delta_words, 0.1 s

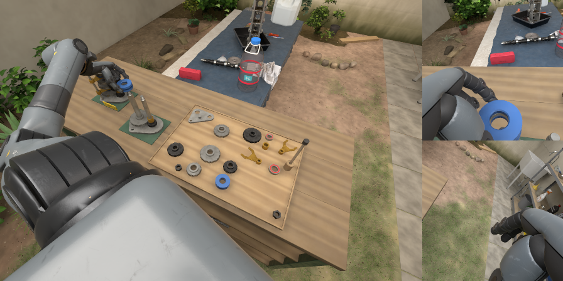R 576 388 -14, 0 100 0, 68 0 73, 96, tips 17 -13 122, 29 106 123, 6 107 125, -18 107 121. L -370 482 642, 45 89 -5, 0 -6 -100, 34, tips 16 -11 124, 26 -79 125, 6 -45 64, -13 -42 57. Base. Head 43 54. Camera 720, 0 81 59, 100 0 0

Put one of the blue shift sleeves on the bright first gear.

R near 1t500500500 L down 3 close 16t504473496i498527493m500500500r500501501
